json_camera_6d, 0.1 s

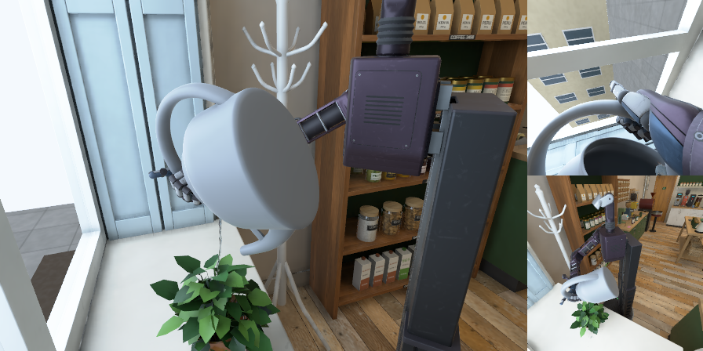R -142 -8 531, 0 -28 -96, -71 67 -20, 0, tips 55 80 67, 17 31 57, 5 33 54, -8 32 50, -18 32 50. Camera 657, -2 -93 -37
{"arm": {"position": [-0.142, -0.008, 0.531], "rotation": [-0.699, -0.685, 0.205, -0.715, 0.671, -0.198], "gripper": 0.000, "thumb": [0.055, 0.080, 0.067], "index": [0.017, 0.031, 0.057], "middle": [0.005, 0.033, 0.054], "ring": [-0.008, 0.032, 0.050], "little": [-0.018, 0.032, 0.050]}}

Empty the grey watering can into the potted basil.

{"arm": {"position": [-0.144, -0.007, 0.532], "rotation": [-0.714, -0.661, 0.229, -0.699, 0.686, -0.199], "gripper": 0.000, "thumb": [0.054, 0.080, 0.067], "index": [0.018, 0.033, 0.053], "middle": [0.005, 0.036, 0.051], "ring": [-0.009, 0.034, 0.048], "little": [-0.017, 0.033, 0.048]}}
